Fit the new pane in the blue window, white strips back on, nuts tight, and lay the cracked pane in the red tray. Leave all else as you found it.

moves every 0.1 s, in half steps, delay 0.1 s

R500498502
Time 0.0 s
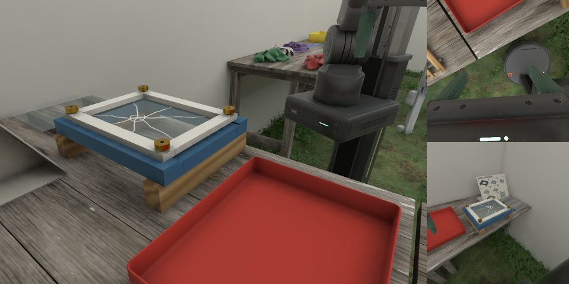C528 R574525364500600500448500585110e600428444

R500504502
R500520502e500518500
R500536502e500536500
R500544502e500544500
R500540502e500542500
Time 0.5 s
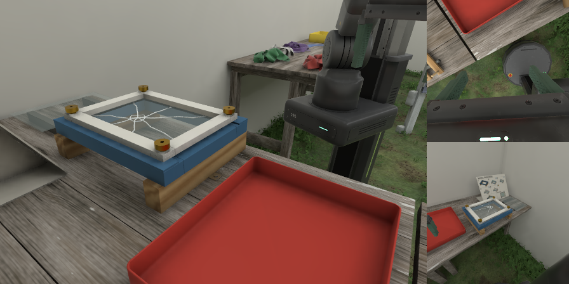C528 R574531364500600500448500585110e600432443

R500532502e501540504
R500516502
hold
hold
hold
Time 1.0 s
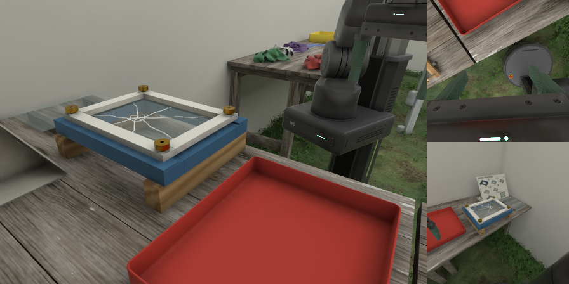C528 R574537364500600500448500585110e600440444

hold
hold
B502497503
B507489508
B512480515
B518472521
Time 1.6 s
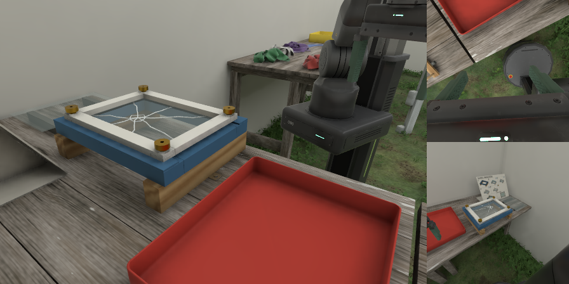C528 R574537364500600500447499585110e599439445

B523464527
B528457532
B531452537
B534448540
B537445543
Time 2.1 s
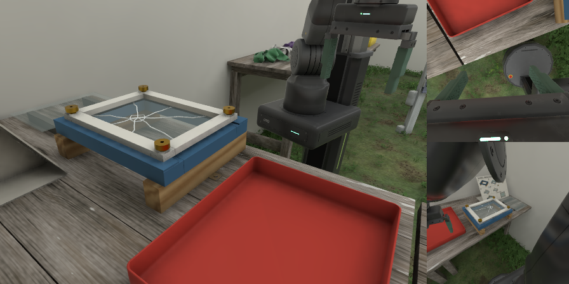C528 R563537371500600500437500578110e581439453

B538443544
B538443544
B537444543
B536447541
B533451538
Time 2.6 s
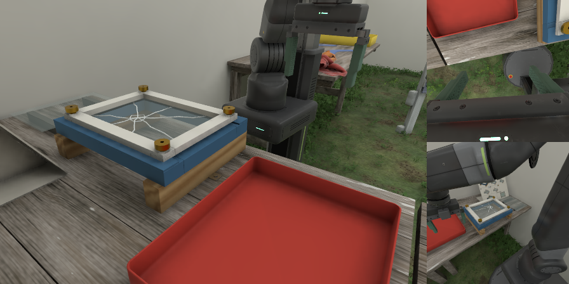C528 R548537378500600500425500567110e552440461

B529456534
B524462529
B519469524
B514477517
B509486510
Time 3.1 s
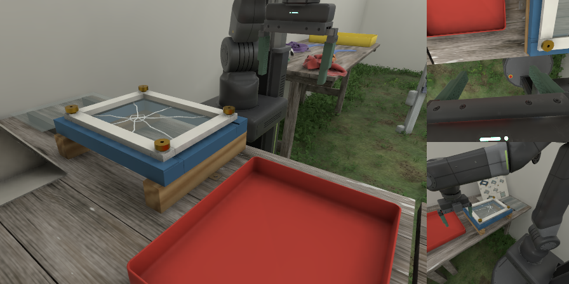C528 R537537381500600500419500558110e531440464

hold
hold
hold
hold
hold
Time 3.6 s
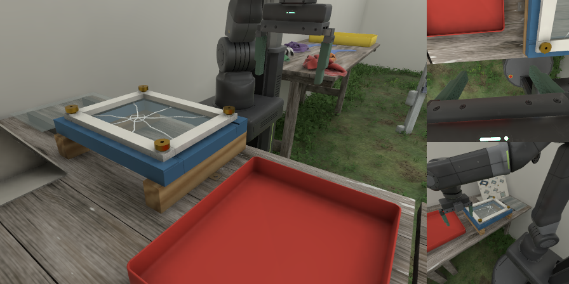C528 R536537381500600500418500557110e527440465

R472504519500526500460
R444510538500556500460
R419512554498578500460
R407514564498590500460
R400516567500598500466
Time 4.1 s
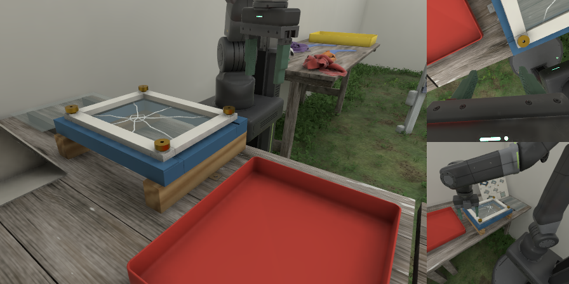C528 R523539389500600500450500587070e524438470

R400516567500598500500
R400518567500598500500
R400518567502598500500
R400518567502598500500
R400516567502598502500
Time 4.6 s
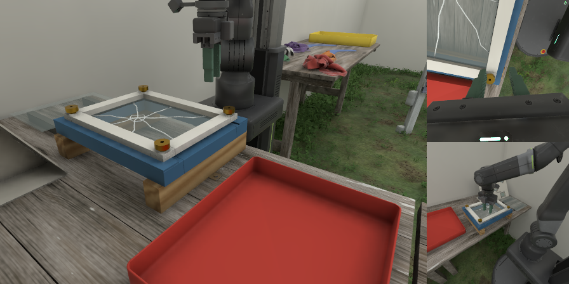C528 R496544407501600500539500592040e518436481

R400516567502598502500
R400516567502598502500
R398518566500598502500
R400518567502598502500
R400518565502598502500
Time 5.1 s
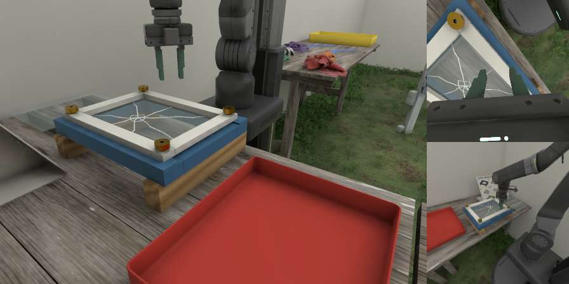C528 R469549425501600499597499525040e516436485

R403516563502594502500
R419514552502578500500
R440510538502558500500
R468504520502530502500
hold
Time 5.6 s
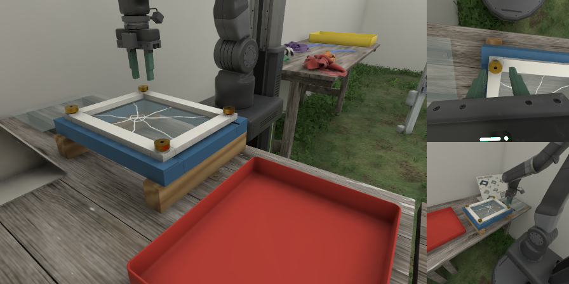C528 R449553438501600500590499456040e508437480

hold
hold
R500518500500500500500
R502536500
R502540500
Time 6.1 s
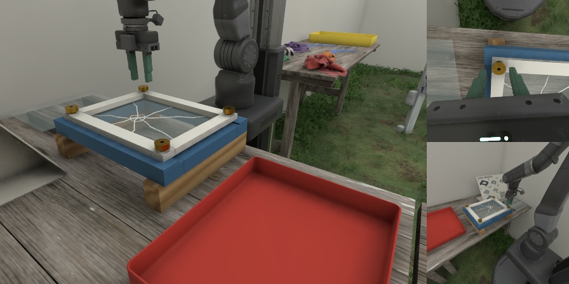C528 R448555438501600500589500455040e507437479

R502534500
R502520500
hold
hold
hold
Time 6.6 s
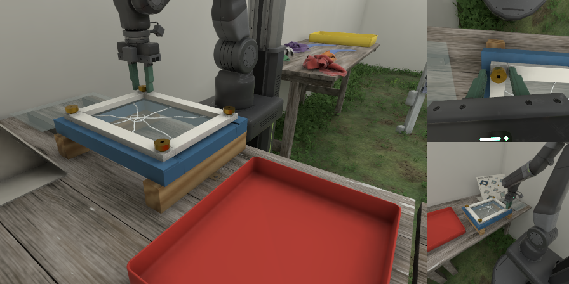C528 R449561438500600500589500455040e504438475

hold
R500500500500500502460
hold
hold
hold
hold
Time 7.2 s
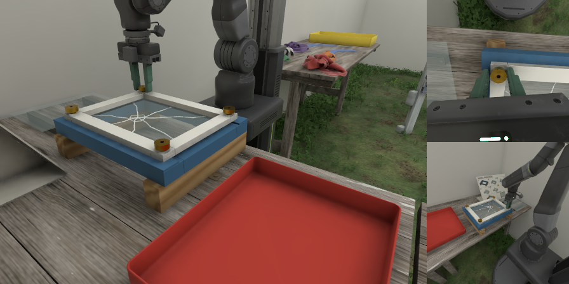C528 R449561438500600500589500455027e504438475

hold
R500498502500492500500
R500498502500452500500
R500498502500406500500
R500498502500384500500
R500498502500380500500
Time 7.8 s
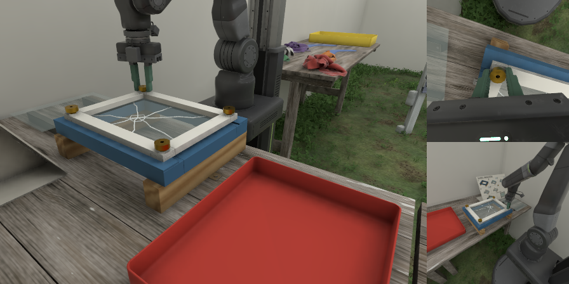C528 R449561438500600500599500488027e504438476

R500498502500380500500
R500498502500380500500
R500498502500380500500
R500498502500380500500
R498498502500380502500
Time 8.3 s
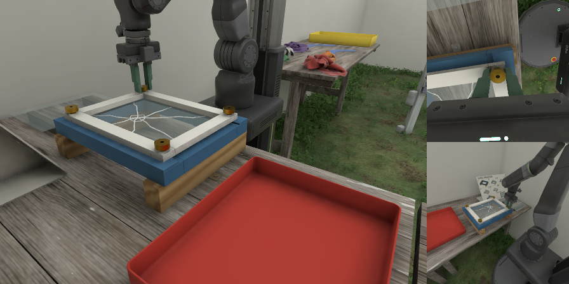C528 R449561438500600500555500583027e504438476

R498498502500380502500
R498498502500380502500
R498498502500380502500
R500498500500380502500
R500498500500380502500
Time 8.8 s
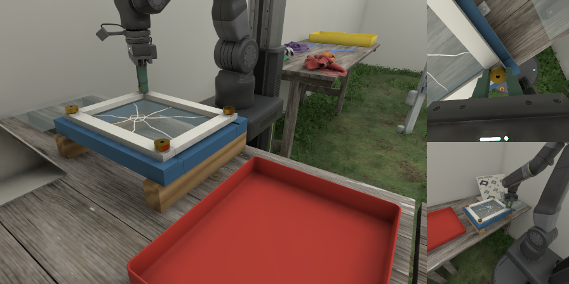C528 R449561438500600500451500587027e504438475

R500498500500380500500
R500498500500380500500
R500498500500380502500
R500498500500380502500
R500498500500382500500
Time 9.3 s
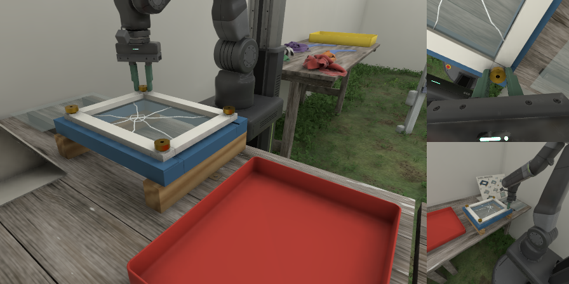C528 R449561438500600500400500494027e504438476

R500498500500382500500
R500498500500380502500
R500498500500380502500
R500498500500382500500
R500498500500382500500
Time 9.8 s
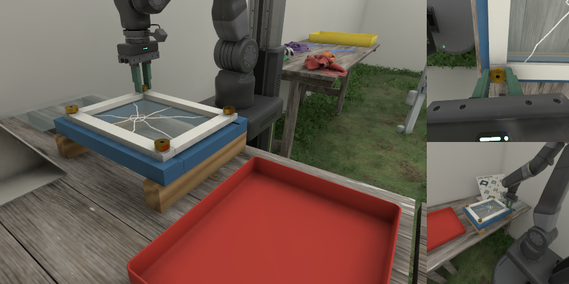C528 R449561438500600500461500408027e504438475

R500498500500380500500
R500498500500388500500
R500498500500430500500
R500498500500474500500
hold
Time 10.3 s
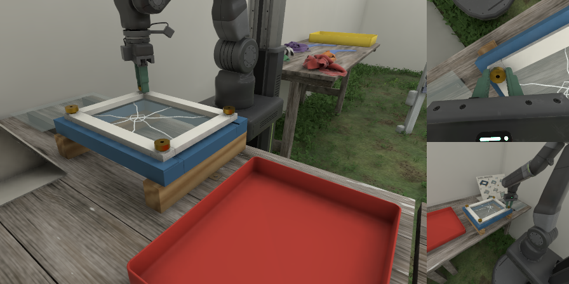C528 R449561438500600500552500415026e504438475

hold
R500498500500500500510
R500498500500500500508
hold
hold
hold
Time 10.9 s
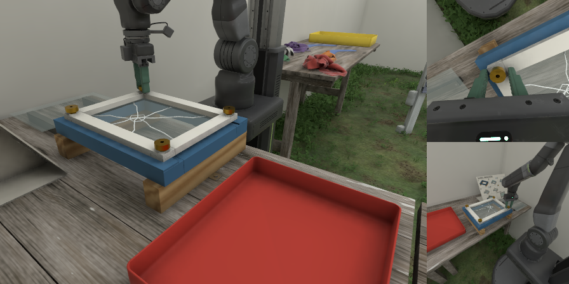C528 R449561438500600500554500416034e504438475

hold
R502500502500510500500
R502500502500550500500
R502500500500594500500
R502500500500616500500
